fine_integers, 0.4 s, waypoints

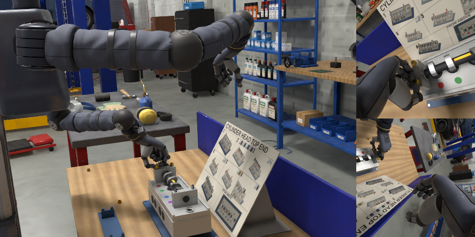R 639 -51 1235, 37 12 -92, -38 92 -4, 44, tips 15 17 124, 21 76 126, 4 76 125, -12 77 122, -27 78 110. L 416 117 926, -1 -1 -100, -98 -20 1, 5, tips 17 -33 106, 18 -61 108, 6 -44 74, -10 -40 66, -21 -39 59. Base. Camera 53 -1274 1452, 30 92 -23, 95 -32 -5
63918,-5138,123473,-5445,26855,572,4431,1473,1683,12405,2109,7639,12571,358,7589,12489,-1222,7690,12193,-2707,7848,10957,41552,11711,92630,24227,-19854,18,462,1739,-3287,10618,1804,-6147,10824,612,-4351,7403,-975,-3985,6567,-2137,-3874,5923,0,0,0

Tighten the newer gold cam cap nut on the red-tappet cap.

63993,-5042,123435,-5447,26856,561,4419,1457,1635,12403,2106,7718,12566,364,7656,12534,-1220,7621,12186,-2713,7863,10956,41740,11683,92607,21589,-22748,-54,0,1781,-3674,10407,1898,-5477,10543,610,-4357,7210,-978,-3986,6414,-2127,-3919,5822,-3,12,2
